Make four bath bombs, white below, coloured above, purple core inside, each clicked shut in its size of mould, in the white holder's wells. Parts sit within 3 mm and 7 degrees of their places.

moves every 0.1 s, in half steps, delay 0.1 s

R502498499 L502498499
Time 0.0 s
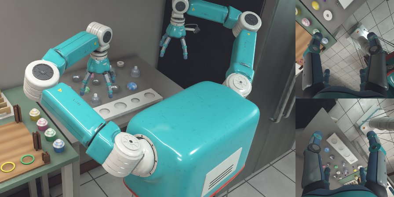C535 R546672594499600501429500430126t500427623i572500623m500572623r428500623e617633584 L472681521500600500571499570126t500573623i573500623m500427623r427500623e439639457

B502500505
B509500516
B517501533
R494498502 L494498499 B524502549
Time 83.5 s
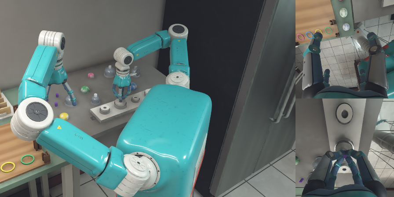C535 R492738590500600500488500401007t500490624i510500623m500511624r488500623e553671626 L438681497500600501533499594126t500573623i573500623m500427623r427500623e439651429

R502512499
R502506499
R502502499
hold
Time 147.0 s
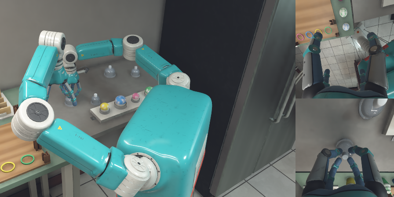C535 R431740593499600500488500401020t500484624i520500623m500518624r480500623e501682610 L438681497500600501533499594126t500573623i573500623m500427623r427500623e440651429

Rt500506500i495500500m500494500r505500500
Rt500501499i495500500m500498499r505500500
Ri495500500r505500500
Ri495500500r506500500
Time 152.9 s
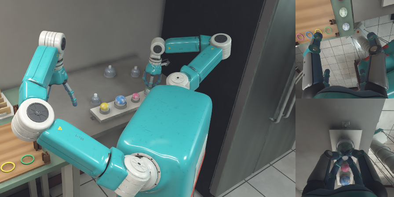C535 R527735618493600497489496401009t500491622i511500621m500513623r489500622e601669607 L438681497500600501533499594126t500573623i573500623m500427623r427500623e440651429

R502484499t500518489i475500483m500472481r526500482
R499486498t500514491i480500487m500476485r522500486
R500492500
Rt500515491
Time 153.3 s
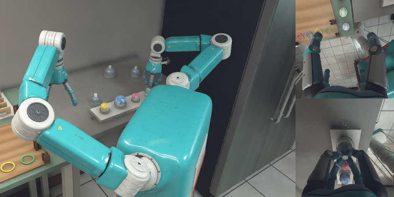C535 R527733618493600497488497401009t500490622i511500622m500513623r488500623e601669607 L438681497500600501533499594126t500573623i573500623m500427623r427500623e440651429

hold
hold
R502504499
R502510499
R502508499t500516490i478500485m500475484r523500484
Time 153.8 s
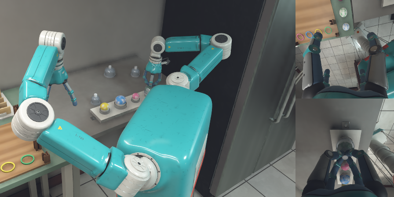C535 R527734618494600497488497401009t500490622i511500622m500513623r488500623e601669607 L438681497500600501533499594126t500573623i573500623m500427623r427500623e440651429

R500504500t500518489i475500483m500472482r526500482
Rt500520487i473500481m500470479r529500479
R500500500t500515491i479500487m500476485r522500486
hold
Ri478500486m500475484r523500485
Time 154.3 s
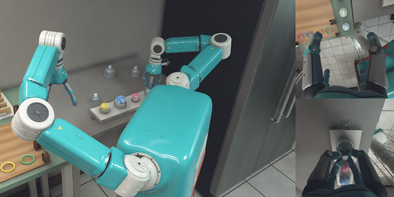C535 R527734618493600497488497401011t500490623i511500622m500514624r488500623e601669607 L438681497500600501533499594126t500573623i573500623m500427623r427500623e440651429

Rt500513492i482500489m500479488r519500488
Rt500505498i493500497m500492497r507500497
R502498499t500499500i501500500m500501500r499500500
Rt500498500i502500500m500502500r498500500
R500496500t500497499i503500499m500503499r497500499
R500486500t500496500i504500500m500504500r496500500
R499476503t500487500i513500500m500511499r489500500e501508502
R493470519i511500501m500509500
R486468540502500499500
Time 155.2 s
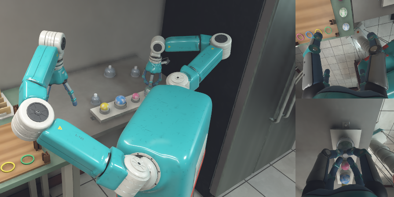C535 R527732618494600497488497401022t500484623i517500622m500519623r482500623e601670607 L438681497500600501533499594126t500573623i573500623m500427623r427500623e440651429

R477480566
R470494585501500497500
R467504594502500496500
R467510594
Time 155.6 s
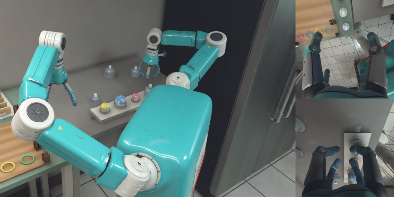C535 R522728631495600498488497401037t500475623i525500623m500525623r475500623e594669612 L438681497500600501533499594126t500573623i573500623m500427623r427500623e440651429

R466512593503500498500
R467514592
R467516592503502498500
R469518590503502498500
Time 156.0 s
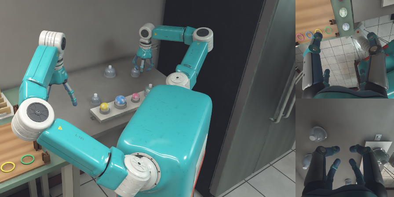C535 R515731652497600499489498401037t500475623i525500623m500525623r475500623e580669620 L438681497500600501533499594126t500573623i573500623m500427623r427500623e440651429

R472516581503500498500
R477512566
R485506546502500499500
R492502527
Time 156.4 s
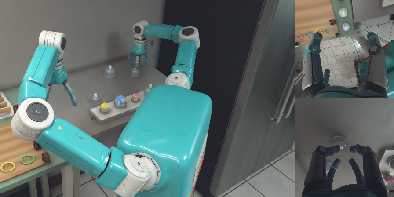C535 R508735669498600500488499401037t500475623i525500623m500525623r475500623e566672625 L438681497500600501533499594126t500573623i573500623m500427623r427500623e440651429

R496500512
hold
hold
hold
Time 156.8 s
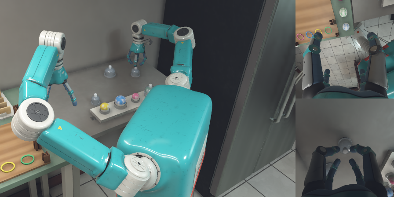C535 R507735673499600500488500401037t500475623i525500623m500525623r475500623e562673626 L438681497500600501533499594126t500573623i573500623m500427623r427500623e440651429

R503512501502500499500t500504500i496500500m500495500r505500500
R503526498
R503528498i496500500m500495500r505500500
R502518499t500504500i496500500m500494500r505500500
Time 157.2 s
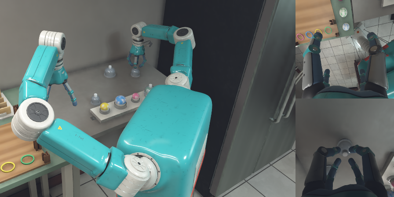C535 R507739673500600501488501401030t500478623i522500623m500522623r478500623e562674626 L438681497500600501533499594126t500573623i573500623m500427623r427500623e440651429

R502508499t500504500i496500500m500495500r505500500
Ri496500501m500494500r505500500
Rt500504501i495500501m500494500r505500500
Rt500504501i495500500m500494500r505500500
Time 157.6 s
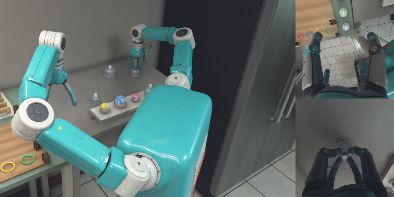C535 R507741673500600501488501401021t500482623i518500624m500516624r483500623e562675627 L438681497500600501533499594126t500573623i573500623m500427623r427500623e440651429

Rt500504500i494500499m500494499r506500499
Rt500506499i493500499m500494499r506500499
Rt500506500m500499500r504500500
R500496500t500504498i494500497m500493497r507500497
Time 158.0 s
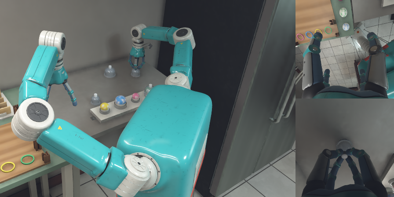C535 R507741673500600501488501401012t500486624i513500624m500512624r487500624e562675627 L438681497500600501533499594126t500573623i573500623m500427623r427500623e440651429

R499486498t500512492i482500488m500480487r519500488
R497474492t500519486i472500479m500470477r529500478
R492464469t500521486i471500478m500469476r530500476
R484458443m500470477r529500477
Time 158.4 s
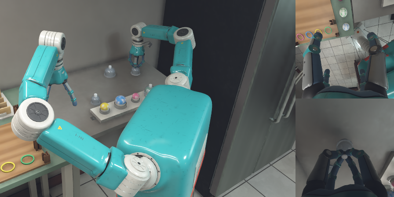C535 R507738672500600501488501401009t500488622i512500622m500510623r489500623e562674626 L438681497500600501533499594126t500573623i573500623m500427623r427500623e440651429

R474458418t500517489i476500483m500474482r525500482
R470460405
R467464400
R467468400t500518489i474500482m500473481r527500481
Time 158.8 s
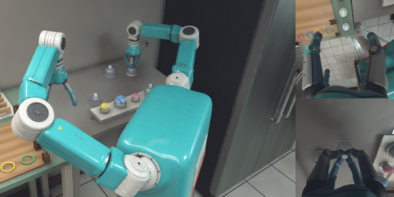C535 R501730654500600501488501401009t500488622i512500622m500510623r489500623e567671625 L438681497500600501533499594126t500573623i573500623m500427623r427500623e440651429

R466472398
R467474397
R466474395e478488500
R466476395e469486501
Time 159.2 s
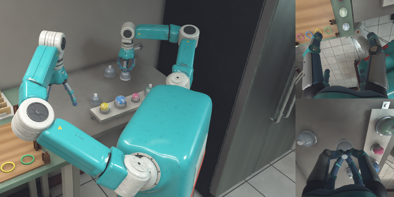C535 R493724632500600502488501401009t500488622i512500622m500510623r489500623e566670624 L438681497500600501533499594126t500573623i573500623m500427623r427500623e440651429

R466478395e461488502
R467482397e453490502
R467484397e444488499
R466484395
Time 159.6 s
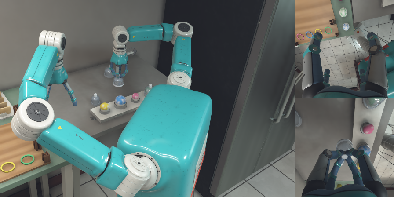C535 R485720609499600501488501401009t500488622i512500622m500510623r489500623e557667625 L438681497500600501533499594126t500573623i573500623m500427623r427500623e440651429

R466488395
R467492397
R471500406
R473504420
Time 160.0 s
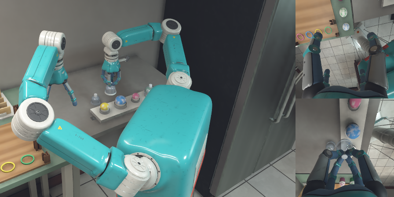C535 R478719587500600501488501401009t500488622i512500622m500510623r489500623e542664623 L438681497500600501533499594126t500573623i573500623m500427623r427500623e440651429

R482508445
R491508468
R497504485
hold
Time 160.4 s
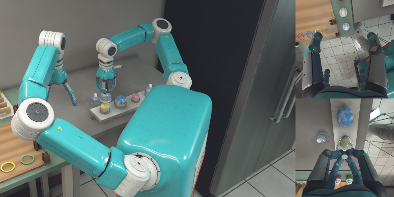C535 R474720576500600501488501401009t500488622i512500622m500510623r489500623e531664621 L438681497500600501533499594126t500573623i573500623m500427623r427500623e440651429

hold
hold
R503510501496500505500
R504522499494500509500
R504532499
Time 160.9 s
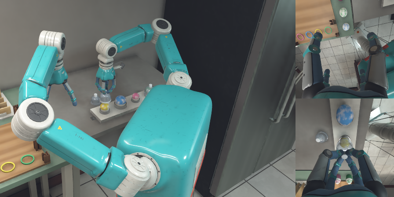C535 R474722576498600500488500401009t500488622i512500622m500510623r489500623e531664621 L438681497500600501533499594126t500573623i573500623m500427623r427500623e440651429

R503536501e499508503
R502536499
R502532499
R503526501i474501482m499473480r527501480
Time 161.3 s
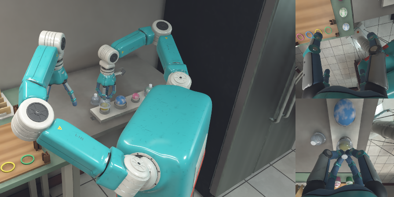C535 R474730576496600498488498401009t500488622i512500622m500510623r489500623e532666622 L438681497500600501533499594126t500573623i573500623m500427623r427500623e440651429

R503518501
R502510499
R502506499
hold
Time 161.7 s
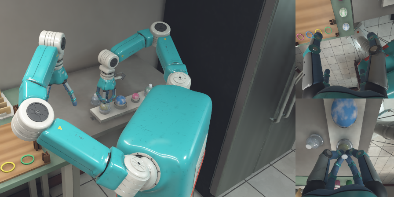C535 R474734576496600498488498401009t500488622i512500622m500510623r489500623e531668623 L438681497500600501533499594126t500573623i573500623m500427623r427500623e440651429

hold
R501506502t500519488i473501481m499472479r528501479
R500512500i473501481m499472479r528501479
R503516501t500519487i472501479m499471477r529501477
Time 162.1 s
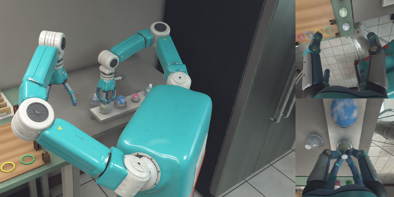C535 R474735576495600498488498401009t500488622i511500622m500510623r489500623e531669623 L438681497500600501533499594126t500573623i573500623m500427623r427500623e440651429

R503522501i472501479r529501477
R503526501
R503528501
R504528502
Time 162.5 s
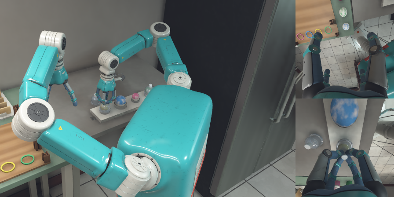C535 R474736576495600499488498401009t500488622i511500622m500510622r489500622e530669623 L438681497500600501533499594126t500573623i573500623m500427623r427500623e440651429

R504524502
R504512502
R504500502
R503490501
R503484501
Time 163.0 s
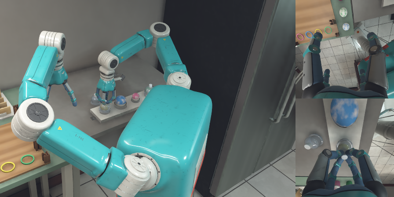C535 R474736576495600499488498401009t500488622i511500621m500510622r489500622e531669623 L438681497500600501533499594126t500573623i573500623m500427623r427500623e440651429

R502482499t500520488r529500479
R502486499
hold
Rt500518489i475500483m500474482r526500482
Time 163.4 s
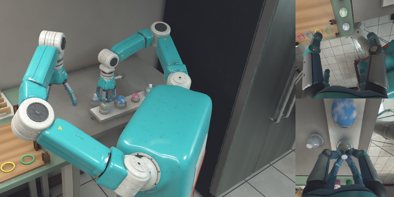C535 R474733576496600498488498401009t500488622i511500622m500510622r489500622e531668623 L438681497500600501533499594126t500573623i573500623m500427623r427500623e440651429

Rt500514492i480500488m500479487r521500487
Rr521500486
Ri479500487m500478486
R502504499
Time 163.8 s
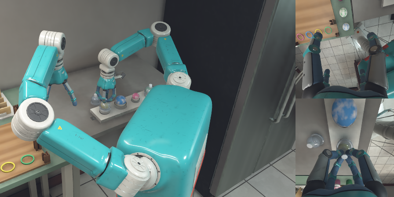C535 R474733576496600498488498401010t500487622i512500622m500510623r489500623e531668623 L438681497500600501533499594126t500573623i573500623m500427623r427500623e440651429

R502510499
R502508499
R502504499
hold
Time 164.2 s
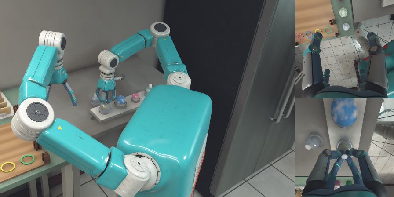C535 R474735576496600498488498401010t500487622i512500622m500510623r489500623e531669623 L438681497500600501533499594126t500573623i573500623m500427623r427500623e440651429

hold
hold
Rt500508496i489500494m500488494r512500494
R503496501t500499500i499500500m500499500r501500500
Rt500498500i501500500m500501500r499500500
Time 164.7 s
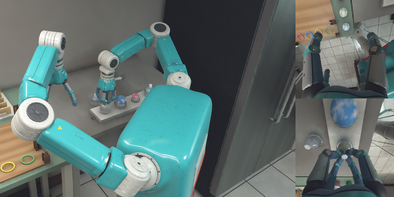C535 R474735576496600498488498401010t500487622i512500622m500511623r489500623e531669623 L438681497500600501533499594126t500573623i573500623m500427623r427500623e440651429

R500494500t500497500i503500500m500502500r498500500
R500484500t500497499i503500499m500503499r497500499
R499476503t500493500i508500500m500510499r491500499
R491470518t500491501i510500501m500513500r488500500
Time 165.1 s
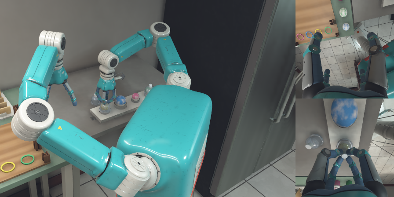C535 R474734576496600499488498401016t500484622i515500622m500513623r486500623e531669623 L438681497500600501533499594126t500573623i573500623m500427623r427500623e440651429

R476472540502500499500i509500501
R462490562502500496500m500506501e497498499
R453510574502500496500t500498500i503500500m500502500
R457522572r499500500
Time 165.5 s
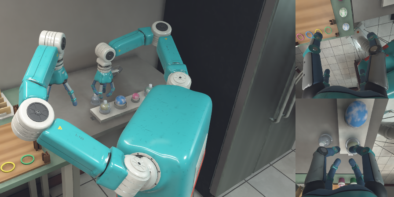C535 R469730584497600499488499401036t500476623i524500623m500525623r475500623e532668623 L438681497500600501533499594126t500573623i573500623m500427623r427500623e440651429

R465526559502500499500
R478520539502500499500
R487512521502500499500
R497506509
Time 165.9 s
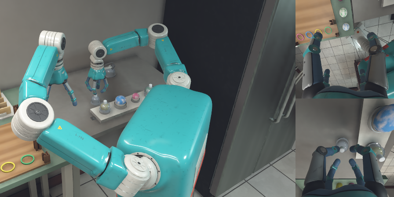C535 R461735597499600500488500401037t500475623i525500623m500525623r474500623e529671623 L438681497500600501533499594126t500573623i573500623m500427623r427500623e440651429

R499500503
hold
R502496499
hold
hold
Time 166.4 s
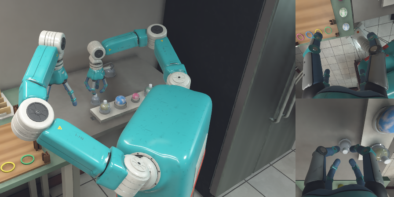C535 R460736598499600500488500401037t500475623i525500623m500525623r474500623e528672623 L438681497500600501533499594126t500573623i573500623m500427623r427500623e440651429

R502512499t500505500i495500500m500495500r505500500
R501526497
R502528496t500505500i495500500r505500500
R503520498t500505500i495500500m500495500r505500500
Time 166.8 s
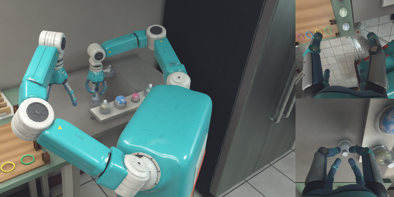C535 R460740598499600500488500401029t500479623i522500623m500522623r478500623e528673623 L438681497500600501533499594126t500573623i573500623m500427623r427500623e440651429

R503508501502500499500t500505500i495500500m500495500r505500500
Rt500505500i495500500m500495500r505500500
Rt500505500i495500500m500495500r505500500
Rt500505500i495500500m500495500r505500500
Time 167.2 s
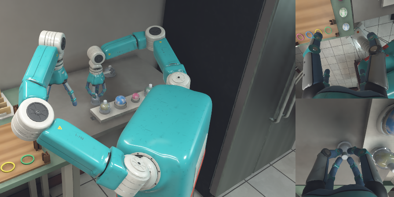C535 R460742598500600501488501401019t500484623i517500623m500517623r483500623e527674623 L438681497500600501533499594126t500573623i573500623m500427623r427500623e440651429

Rt500505500i495500500m500495500r505500500
Rt500505500i495500500m500495500r506500500
Rt500500499i494500500m500499500r501500500
R502496499t500505497i493500496m500492496r508500496
R502486499t500514492i482500488m500480488r519500488
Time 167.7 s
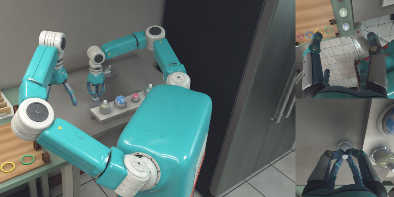C535 R460742598500600501488501401013t500488624i512500624m500514624r486500624e527674623 L438681497500600501533499594126t500573623i573500623m500427623r427500623e440651429

R504472499t500520488i474500480m500471480r529500480
R518450502t500516491i478500486m500477485r523500485
R538434503i479500486
R564430506
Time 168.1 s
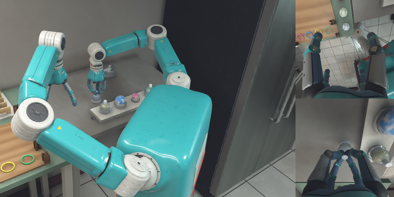C535 R462736598500600501488501401009t500489623i511500623m500512623r488500623e529672623 L438681497500600501533499594126t500573623i573500623m500427623r427500623e440651429

R583436509
R596446511
R603458511t500517489i477500484m500475483r525500483
R609468512t500518488i475500482m500473481r527500481
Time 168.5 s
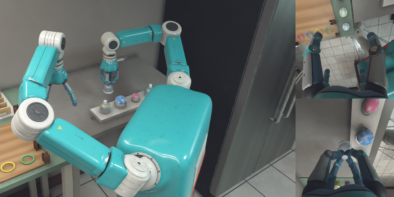C535 R479723600499600501488501401009t500489623i511500623m500512623r488500623e547667625 L438681497500600501533499594126t500573623i573500623m500427623r427500623e440651429

R609480512t500520487i473500480m500471479r529500479
R599494511t500521486i472500478m500470477r530500477
R583506509
R557512506i472500479
